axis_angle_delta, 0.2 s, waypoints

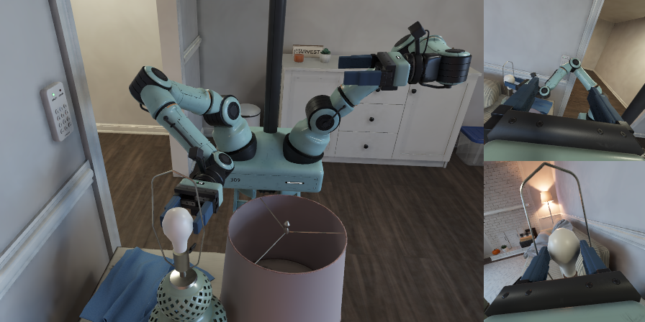R 574 -181 1048, 98 -20 1, -20 -98 -2, 59. L 301 155 1287, -4 -100 -7, -100 4 6, 94. Camera 1123 -27 1511, -86 -5 -50, -7 100 1

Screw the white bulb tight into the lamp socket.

right position: 0.0 0.4 -0.1; rotation: -0.03 0.06 -1.00 17.0; gripper: 5.7
left position: 0.0 0.0 0.0
